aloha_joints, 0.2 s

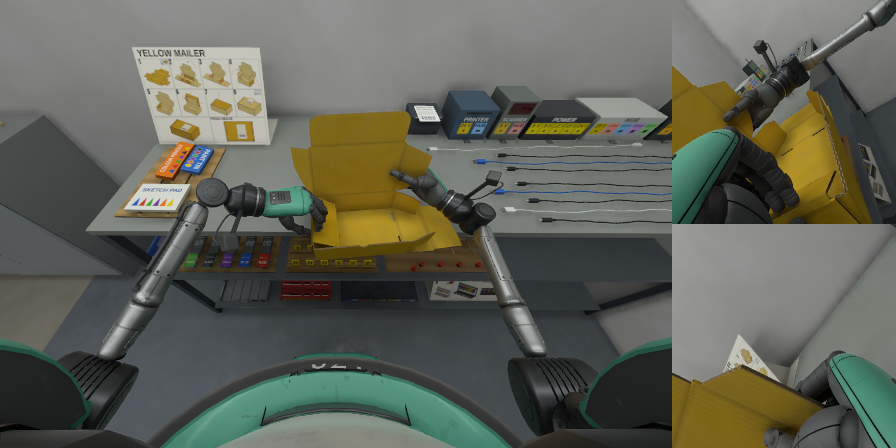R joints 11 18 -1 84 114 -51 7, 537 -144 990, 5 98 19, 100 -4 -7, 0, tips 18 39 123, 17 51 124, 5 53 124, -13 53 121, -26 55 110. L joints 12 27 -17 114 76 -71 -50, 406 49 935, 9 -38 -92, -20 90 -39, 10, tips 17 -28 123, 20 -51 122, 4 -55 123, -12 -59 122, -28 -61 109. Torso joints 313. Base. Head 0 50. Camera 101 1 1360, 60 0 -80, 0 -100 0
[0.204, 0.471, -0.289, 1.984, 1.318, -1.231, -0.872, 0.10, 0.017, -0.028, 0.123, 0.020, -0.051, 0.122, 0.004, -0.055, 0.123, -0.012, -0.059, 0.122, -0.028, -0.061, 0.109, 0.193, 0.318, -0.011, 1.468, 1.996, -0.891, 0.130, 0.00, 0.018, 0.039, 0.123, 0.017, 0.051, 0.124, 0.005, 0.053, 0.124, -0.013, 0.053, 0.121, -0.026, 0.055, 0.110, 0.313, 0.000, 0.000, 0.000, -0.001, 0.874]

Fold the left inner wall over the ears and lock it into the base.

[0.214, 0.468, -0.290, 1.969, 1.334, -1.238, -0.882, 0.00, 0.016, -0.036, 0.121, 0.020, -0.045, 0.122, 0.004, -0.049, 0.122, -0.012, -0.047, 0.122, -0.028, -0.050, 0.109, 0.189, 0.320, -0.020, 1.461, 1.986, -0.890, 0.137, 0.00, 0.012, 0.062, 0.112, 0.020, 0.037, 0.118, 0.005, 0.048, 0.121, -0.012, 0.050, 0.120, -0.027, 0.051, 0.108, 0.313, 0.000, 0.000, 0.000, 0.001, 0.873]
